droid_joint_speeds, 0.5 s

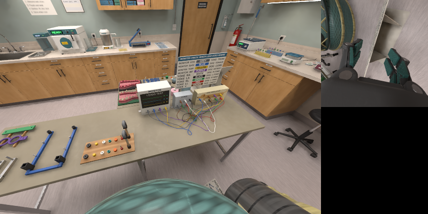R joints 140 126 -7 65 -71 -54 124, 95 -685 334, -3 50 -86, 5 -86 -50, 70. Torso joints 660. Base. Head -16 42. Camera 130 -37 1516, 72 -20 -67, -28 -96 -1

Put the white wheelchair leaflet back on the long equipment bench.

[0.12, 0.07, -0.09, -0.11, -0.03, 0.00, -0.04, 0.60, 0.000, 0.000, 0.000, 0.000, 0.00, 0.00]
